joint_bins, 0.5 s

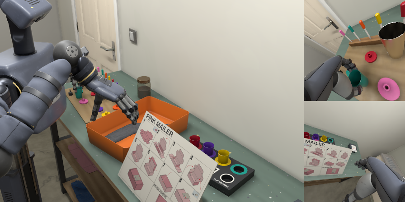R joints 89 54 -50 122 -99 100 -132, 459 -200 1321, 0 0 -100, 97 26 0, 96, tips 15 -12 123, 21 106 124, 4 106 125, -13 107 122, -28 104 102. L joints -40 8 102 91 42 -68 -7, -154 697 955, -1 0 -100, -5 -100 0, 40, tips 15 -18 124, 24 -73 125, 6 -74 125, -10 -41 61, -21 -40 55. Torso joints 831. Base. Camera 796 -971 1783, -25 86 -44, 96 27 -2

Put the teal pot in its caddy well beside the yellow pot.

128 128 128 128 128 128 128 255 128 128 128 128 128 128 128 128 128 128 128 128 128 128 128 106 138 145 161 153 85 137 68 128 128 128 128 128 128 128 128 128 128 127 125 127 127 125 128 128 128 128
